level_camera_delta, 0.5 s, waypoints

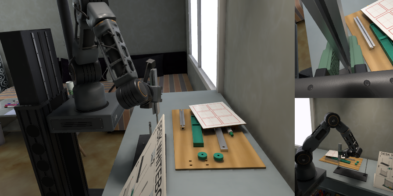R 3 249 760, 33 31 89, 94 0 -35, 20. Base. Camera 446, -3 33 94, 100 9 0

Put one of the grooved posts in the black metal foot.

R503584499499469499481 B500500500
